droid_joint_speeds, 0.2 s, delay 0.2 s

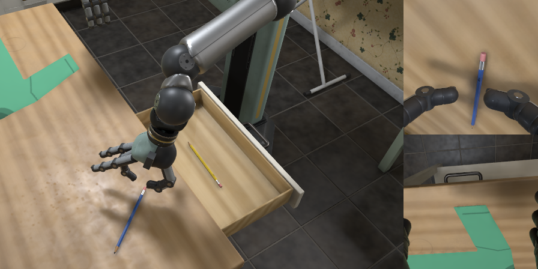R joints 137 -15 -133 55 -78 68 58, 577 35 1033, 0 0 -100, 0 100 0, 126, tips 0 -75 145, 23 74 147, 0 74 147, -23 74 147. L joints -50 141 19 56 -44 46 67, 691 544 909, 31 -5 -95, -62 75 -24, 24, tips 0 22 129, 23 -102 129, 0 -20 131, -23 -101 131. Torso joints 548. Camera 936 1043 1709, -42 -52 -75, -83 55 8

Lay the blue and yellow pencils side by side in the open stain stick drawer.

[0.01, 0.01, 0.02, 0.02, -0.01, -0.02, 0.01, 0.00, 0.000, 0.000, 0.000, 0.000, 0.000, 0.000, 0.000, 0.000, 0.000, 0.000, 0.000, 0.000, -0.22, 0.00, 0.04, -0.14, 0.13, 0.01, 0.03, 0.81, 0.000, 0.000, 0.000, 0.000, 0.000, 0.000, 0.000, 0.000, 0.000, 0.000, 0.000, 0.000, 0.000]
